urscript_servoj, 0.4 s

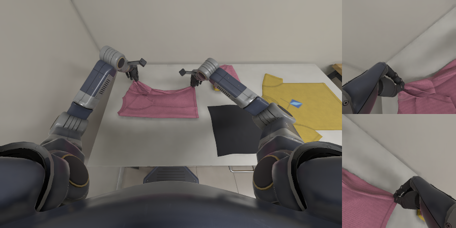R joints 33 62 -76 82 34 -71 46, 609 -138 883, 0 0 -100, 100 0 0, 0, tips 16 44 125, 24 54 127, 2 48 125, -13 47 122, -28 49 109. L joints 37 58 -60 85 34 -80 29, 610 202 932, 0 0 -100, -100 0 0, 0, tips 15 -41 125, 21 -47 125, 8 -50 127, -12 -47 121, -27 -49 109. Torso joints 563. Base. Head 0 60. Camera 101 0 1407, 50 0 -87, 0 -100 0
servoj([0.5790, 1.0815, -1.3352, 1.4368, 0.5911, -1.2410, 0.8076]) # right
rq_move(255) # right
set_thumb([0.016, 0.044, 0.125]) # right
set_index([0.024, 0.054, 0.127]) # right
set_middle([0.002, 0.048, 0.125]) # right
set_ring([-0.013, 0.047, 0.122]) # right
set_little([-0.028, 0.049, 0.109]) # right
servoj([0.6498, 1.0137, -1.0510, 1.4883, 0.5892, -1.3902, 0.5145]) # left
rq_move(255) # left
set_thumb([0.015, -0.041, 0.125]) # left
set_index([0.021, -0.047, 0.125]) # left
set_middle([0.008, -0.050, 0.127]) # left
set_ring([-0.012, -0.047, 0.121]) # left
set_little([-0.027, -0.049, 0.109]) # left
set_torso([0.563])
set_base([0.000, 0.000, 0.0000])
set_head([-0.0015, 1.0483])

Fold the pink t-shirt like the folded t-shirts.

servoj([0.5645, 1.0845, -1.3283, 1.3977, 0.5961, -1.2201, 0.7924]) # right
set_thumb([0.019, 0.080, 0.105]) # right
set_index([0.018, 0.031, 0.116]) # right
set_middle([0.005, 0.040, 0.120]) # right
servoj([0.6293, 1.0205, -1.0442, 1.4337, 0.5882, -1.3549, 0.4982]) # left
set_thumb([0.020, -0.076, 0.105]) # left
set_index([0.019, -0.029, 0.116]) # left
set_middle([0.005, -0.037, 0.120]) # left
set_little([-0.027, -0.050, 0.109]) # left
set_head([-0.0003, 1.0463])
